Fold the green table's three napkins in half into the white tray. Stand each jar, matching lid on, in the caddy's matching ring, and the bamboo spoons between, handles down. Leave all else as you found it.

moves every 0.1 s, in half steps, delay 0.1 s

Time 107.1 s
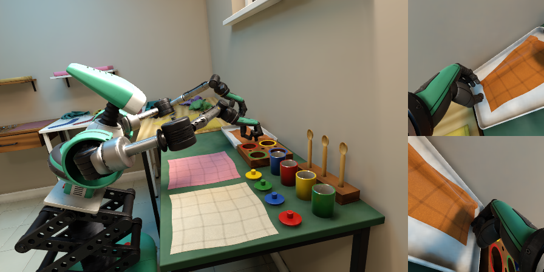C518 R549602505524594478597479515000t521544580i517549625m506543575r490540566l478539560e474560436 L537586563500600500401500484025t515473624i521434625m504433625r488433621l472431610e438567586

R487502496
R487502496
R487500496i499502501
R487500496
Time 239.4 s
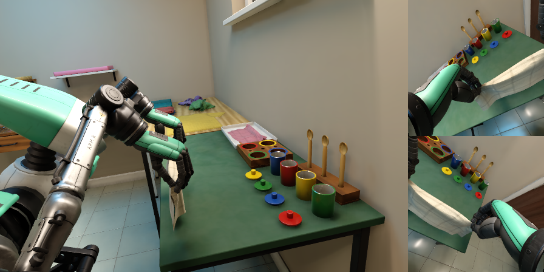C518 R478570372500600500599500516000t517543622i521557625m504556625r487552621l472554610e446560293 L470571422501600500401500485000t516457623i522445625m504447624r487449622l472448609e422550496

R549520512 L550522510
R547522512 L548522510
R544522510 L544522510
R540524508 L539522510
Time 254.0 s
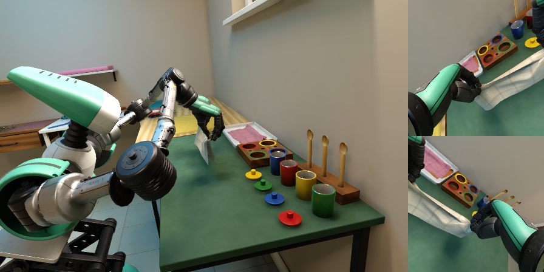C518 R501568449500600500598500518000t518542623i522555625m504556625r487551622l472552610e466556368 L493570496500600500402500482000t516457623i522445625m504447624r487449622l472448609e415559548

B519566505
B518563505
B517559505
B515553505
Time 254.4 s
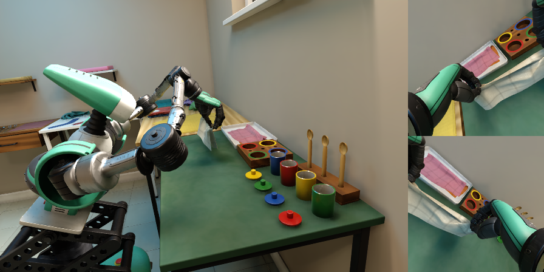C518 R504569480500600500598500520000t518542623i522555625m504556625r487551622l472552610e470556398 L495570528500600500402500481000t516457623i522445625m504447624r487449622l472448609e416559578

B513546504
B511538503
B509529503
B506519502
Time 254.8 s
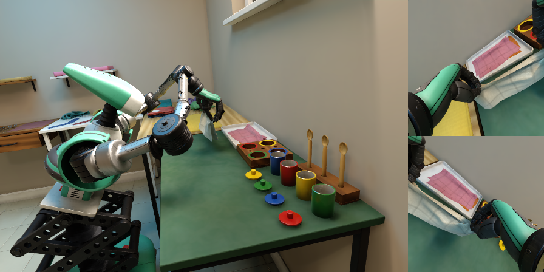C518 R505568503500600500598500521000t518542623i522555625m504556625r487550622l472552610e473556421 L495570550500600500402500480000t516457623i522445625m504447624r487449622l472448609e417559599

B502509501
hold
hold
hold
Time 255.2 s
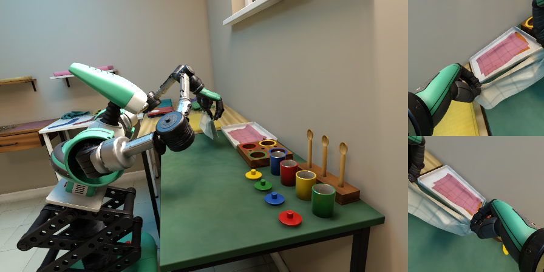C518 R505568509500600500598500521000t518542623i522555625m504556625r487551622l472552610e473556426 L495570556500600500402500479000t516457623i522445625m504447624r487449622l472448609e416559605

hold
hold
hold
hold
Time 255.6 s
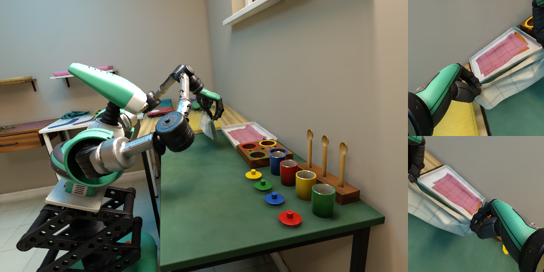C518 R505568509500600500598500521000t518542623i522555625m504556625r487550622l472552610e473556426 L495570556500600500402500479000t516457623i522445625m504447624r487449622l472448609e416559605

hold
hold
hold
R503500499 L503500499
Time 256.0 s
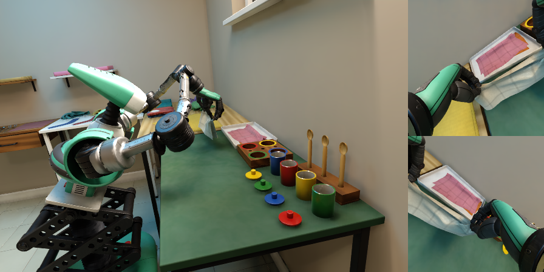C518 R505568509500600500598500521000t518542623i522555625m504556625r487550622l472552610e473556426 L495570556500600500402500479000t516457623i522445625m504447624r487449622l472448609e416559605

R506502501 L509502500
R513504500500502500500 L517504502500502500500
R520506501 L524506501
R525508503500502500500 L530506502500502500500
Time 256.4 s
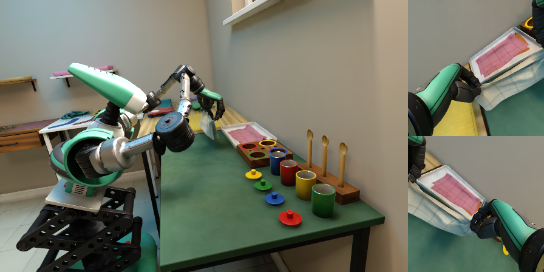C518 R507569509500600500598500521000t518542623i522555625m504556625r487551622l472552610e473556426 L497570556500600500402500480000t516457623i522445625m504447624r487449622l472448609e417559604

R528510503500504500500 L534508503500502500500
R530510503 L537510503500504500500
R530510503500504500500 L537512503
R531510504 L534512503501502498500
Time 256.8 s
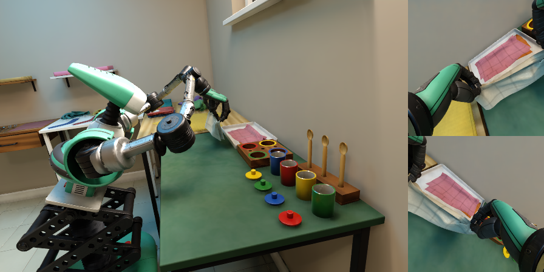C518 R513571509500600500598500519000t518542623i522555625m504556625r487551622l472552610e474557428 L504572556500600500402500482000t516457623i522445625m504447624r487449622l472448609e421560602

R530512506501502498500 L533512505501502498500
R530514506501504498500 L533512505500504500500
R530514506 L533512505
R530512506 L533514505
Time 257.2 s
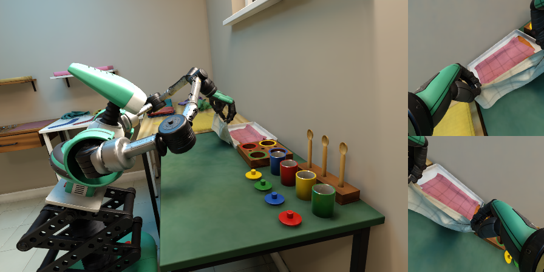C518 R519574509500600500599500516000t517545622i522553625m504554624r487551622l472552610e474559430 L512575556500600500401500484000t516457623i522445625m504447624r487449622l472448609e425561599

R530514508 L532514507e514500489
R532516507 L532514507e512498490
R532516507t500511496 L532514507
R532518507 L532518507
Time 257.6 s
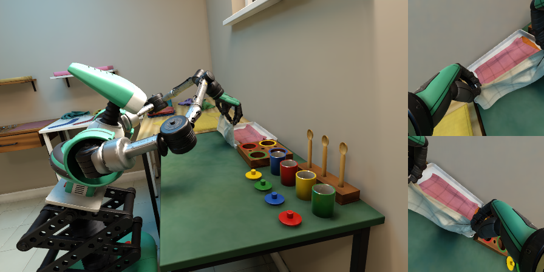C518 R526577511500600500599500516000t517545622i522554625m504554624r487551622l472552610e475560432 L519578557500600500401500484000t516457623i522445625m504447624r487449622l472448609e428561597

R531516509r500499500 L532518507
R532516507m500496499l501499500e500500513 L532518507
R532516507i499491497 L532518507
R532516507 L532518507
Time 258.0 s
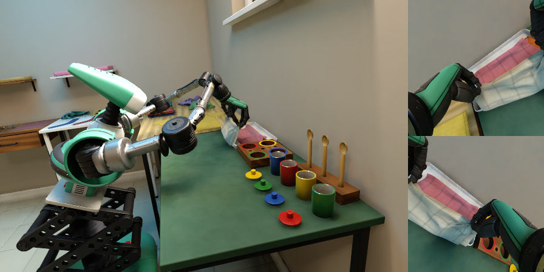C518 R533581512500600500599500516000t516545622i522554625m504554624r487550622l472552610e475561435 L526582558499600500401500484000t516457623i522445625m504447624r487449622l472448609e432562593

R532518507t501511495r500499500 L530518506
R532518507t501512495m500496498 L530518506
R530518508i498491496l500499500 L530518506
R531518509 L531516509
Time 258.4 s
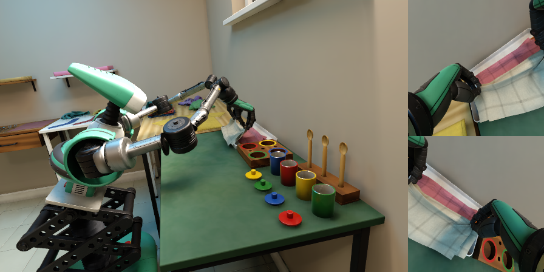C518 R541585513500600500599500516000t516545622i522553625m504553625r487549622l473551610e475563438 L533586559499600500401500484000t516457623i522445625m504447624r487449622l472448609e435564590

R531518509 L532516507
R532518507 L532518507
R530516506 L530518506
R530516506 L530518506
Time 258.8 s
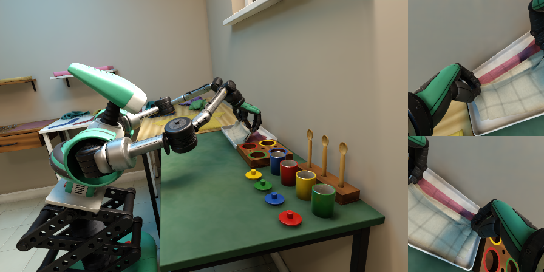C518 R547589514500600500599500516000t516545622i520553625m504553624r487549622l473550610e475564443 L540590560500600500401500484000t516457623i522445625m504447624r487449622l472448609e439565585

R530518508 L530518506
R528516507 L528516507
R526514506 L524512505
R518508504 L516508504
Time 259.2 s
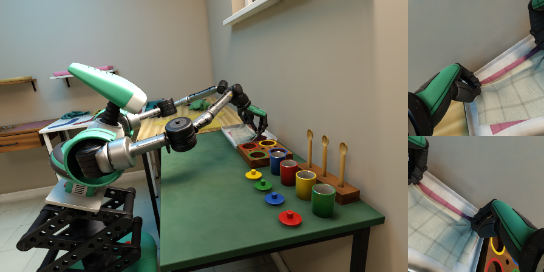C518 R554593515500600499599500516000t516545622i520554625m504553624r487549622l473550610e474565449 L547594562500600500401500484000t516457623i522445625m504447624r487449622l472448609e443566580

R510504503 L510506503
hold
hold
hold
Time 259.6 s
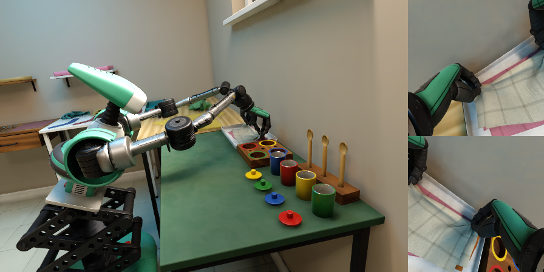C518 R557595515500600500599500516000t516545622i520553625m504553624r487549622l473550610e473565453 L549596562500600500401500484000t516457623i522445625m504447624r487449622l472448609e444567577

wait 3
R500498500502500501500
L498496499
hold
R497498501
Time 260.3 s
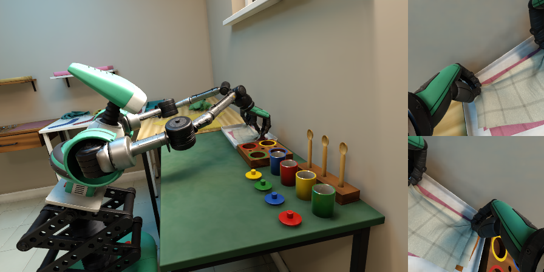C518 R557595515500600500599500516000t516545622i520553625m504553624r487549622l473550610e474565453 L549596562500600500401500484000t516457623i522445625m504447624r487449622l472448609e444567577

L500500500
R500504500 L502506501
R503510499 L502510501i499510496m500502499
R500508500t501506497i500495498m501499499r500503500l499503500 L498508499t501492497i499507497m500499500r500498500l500497500
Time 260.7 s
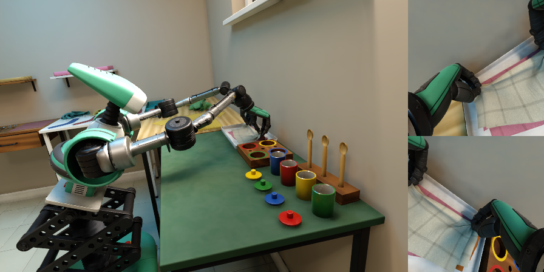C518 R557595515500600500599500516000t516545622i520553625m504553624r487549622l473550610e474566453 L549596562500600500401500484000t516457623i522445625m504447624r487449622l472448609e444567577

R496502500t500498500i500500499m501501500r500506500l498508500 L494502499t500501500i499501499m500497501r500494500l500494500
R490498497t499486502i501509500m500509501r500514501l499513500 L489498499t499513501i499492500m500490501r500489500l500488500
R489498495t499490502i500504500m500505501r500507500l500507500 L490496497t500509502i500497500m500496501r500493500l500494500
R493496496t499487502i500508501m500509501r500509500l501509500 L493496496t500513502i500491501m500492501r500491500l500491500e494492508
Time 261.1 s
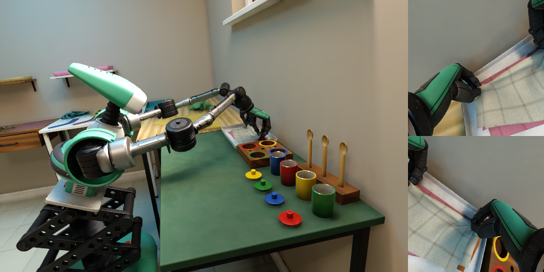C518 R556596515500600500599500516000t516542623i521556625m504556625r487555622l471557610e474566451 L548597562500600500401500484001t515459623i521443625m504443625r487444622l472442609e444568578

R496492500t500490500i500508500m500508500r500508500l500508500 L496492498t500509501i500493501m500494501r500492500l500492500
R498482499t500493500i500507500m500507500l501508500 L497482501t500506500i500494500m500494500
R498472499t500499500i500501500m500501500r500501500l501501500 L498470499t500500499i500500499m500499500r500499500l500499500
R498462499t500498500i500502500m500502500r500502500l501503500e493474510 L498460499t500502500i500498500m500498500r500498500l500498500
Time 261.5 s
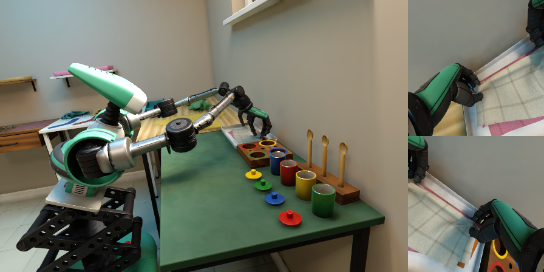C518 R555595515500600500599500516023t515528624i521566625m504566625r487566622l472568610e474566450 L548596562500600500401500484023t515473625i521434626m504434626r487434622l472432609e443566579

R494454499t500497500i500503500m500502500r500503500 L495454497i500498500
R484448496t500496500i500505500m500504500r500505500l500505500 L484450496t500504500i500495500m500496500r500496500l500496500
R470450494i500502500m500502500r500502500l500502500 L470450492t500502500i500498500m500498500r500498500l500498500
R454452489t500496500i500503500m500504500r500504500l500504500 L453452490t500504500i500496500m500496500r500496500l500496500
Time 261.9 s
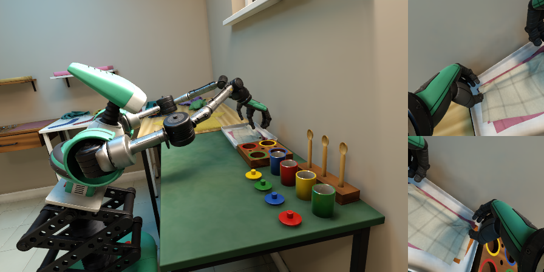C518 R554586515500600500599500516028t515525624i521569625m504568625r487569622l473571610e473561451 L546586561500600500401500484027t515474624i521432625m504432626r487432622l472430609e443562578

R444458486 L445456489
R461474489 L462472492
R484490496i500501500 L484490496
hold
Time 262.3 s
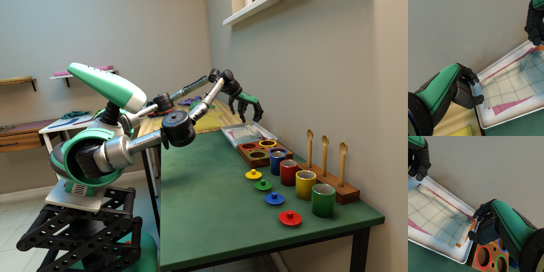C518 R544577513501600501599499516034t515522624i521571625m504572625r487573622l473574610e474559444 L537578560501600500401501484034t515478624i521428625m504429626r487428622l472426609e438560585

hold
R500498500498500499500
R498496499
hold
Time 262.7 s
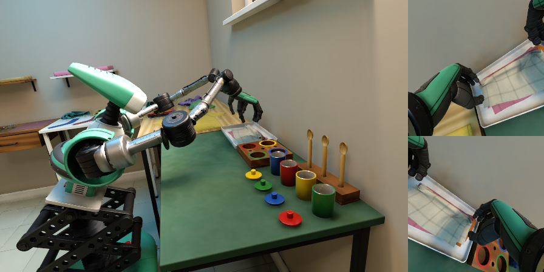C518 R544577513500600500599500516035t515522624i521572625m504572625r487573622l473575610e474559444 L537578560500600500401500484035t515478624i521428625m504428626r487428622l472426609e438560585

L501498498
hold
hold
hold
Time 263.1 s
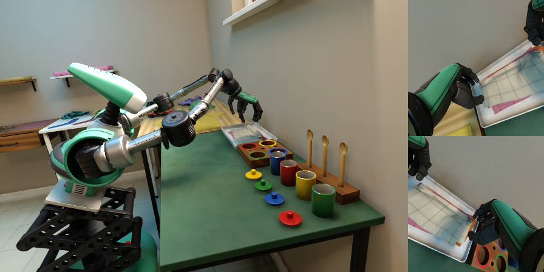C518 R544577513500600500599500516035t515522624i521572625m504572625r487573622l473575610e474559444 L537578560500600500401500484035t515478624i521428625m504428626r487428622l472426609e438560585

R498500499 L494496504
R494500499 L488494510t500501500i500499500m500499500r500499500l501499500
R487500498501500498500 L480490517499500497500
R482502500502500496500 L472486524500500496500t500502500i500499500m500498500r500498500l500498500
R479506501502500496500e503500479 L463484529502500496500i500499500
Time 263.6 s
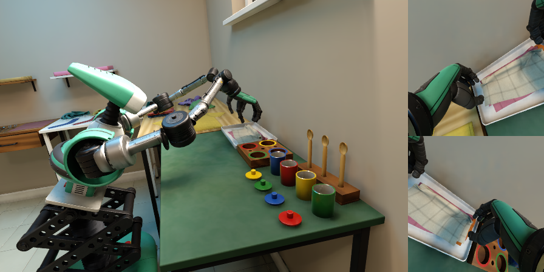C518 R543577513501600500599499516035t515522624i521572625m504572625r487573622l473575610e474559443 L535577562501600500401501484036t515479624i521428625m504428626r487427622l473425609e437560587

R478510505502500496500 L460486531502500496500i500499500
R479512507500500496500 L455488531500500496500i500499500e455500540
R481514511500500496500 L454494531500500496500t500501500i500499500m500499500l500499500
R485518517 L453496528502500496500
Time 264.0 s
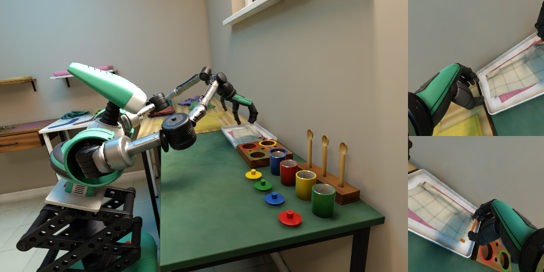C518 R539579514504600501599496516035t515522624i521572625m504572625r487573622l473575610e475560439 L527574569504600501401504484038t515480624i521426625m504426626r487426622l472424609e429561596

R485522522 L452498525502500496500i500499500r500499500
R484530528 L448498523500500496500
R483536534 L448498523500500496500t500501500
R485538535 L447498521501500494500
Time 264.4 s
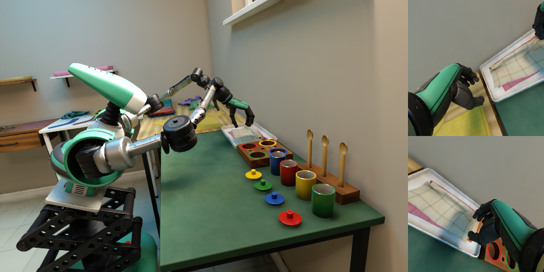C518 R536584519505600501599495516035t515522624i521572625m504572625r487573622l473575610e475562441 L518574575508600501402508484040t515480624i521425625m504425626r487425622l472423609e419563604

R486536533 L446500518
R490530529 L446500515502500496500
R495528524 L445500511502502496500
R499526520 L444502510500500496500
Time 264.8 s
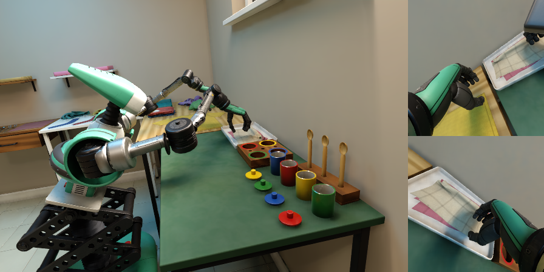C518 R534592527505600501599495516035t515522624i521572625m504572625r487573622l473575610e475565446 L507574580512599502402512484041t514481624i521425625m504425626r487425622l472423609e408566610

R501524521 L445502508500500496500
R505520518 L444504506502500496500
R509516513 L445506502502500496500
R520512510 L451506496
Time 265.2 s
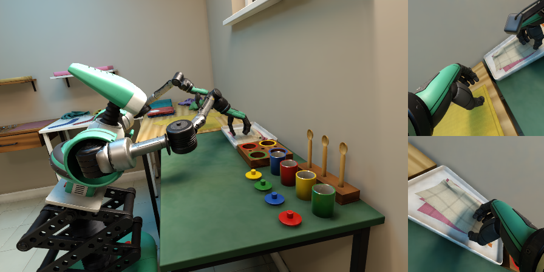C518 R535597531505600501599495516035t515522624i521572625m504572625r487573622l473575610e475568449 L495575582516599503403516485041t514481624i521425625m504425626r487425622l472423609e396568614

R528506507 L459506493
R524502505e495494515 L472506493500500500500
R518500504e496492509 L484504496
L492502498e488496501
